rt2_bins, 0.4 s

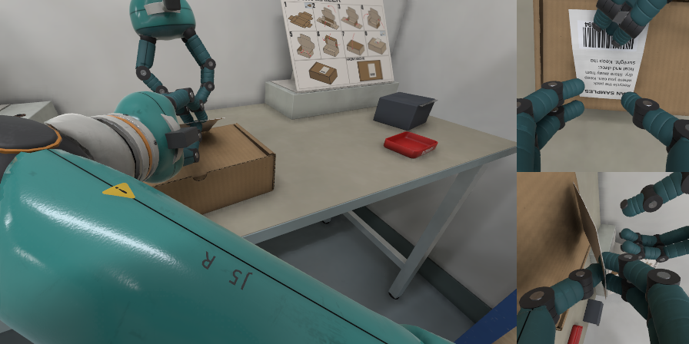R 510 95 134, 97 -12 -21, 22 11 97, 0, tips 0 -6 144, 12 4 146, -12 6 145. L 578 123 155, -18 -16 -97, -48 88 -6, 34, tips 0 26 145, 12 -25 147, -12 -25 146. Base. Head 0 33. Camera 197 0 251, 84 0 -55, 0 -100 0

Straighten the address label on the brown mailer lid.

0 127 128 115 116 147 128 254 128 128 128 128 128 128 128 128 128 128 128 128 128 128 128 185 128 128 128 128 128 128 128 128 128 128 128 128 128 128
